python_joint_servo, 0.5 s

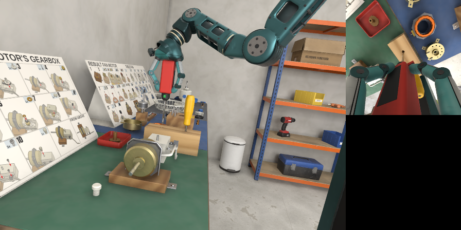R joints 36 24 91 35 -94 131, 480 -209 1011, -3 5 -100, -92 -40 1, 37, tips 0 -28 151, 18 10 150, -28 16 152. Torso joints 826. Camera 408 562 1077, 5 -98 -20, -99 -7 13
arm.servo_j([0.628, 0.418, 1.592, 0.610, -1.638, 2.288])
arm.gripper.move(0.037)
arm.move_thumb(0.000, -0.028, 0.151)
arm.move_index(0.018, 0.010, 0.150)
arm.move_middle(-0.028, 0.016, 0.152)
torso.move(0.826)

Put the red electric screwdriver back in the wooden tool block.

arm.servo_j([0.625, 0.403, 1.546, 0.608, -1.586, 2.255])
arm.gripper.move(0.022)
arm.move_thumb(0.000, -0.001, 0.138)
arm.move_index(-0.010, -0.006, 0.131)
arm.move_middle(0.004, -0.009, 0.131)
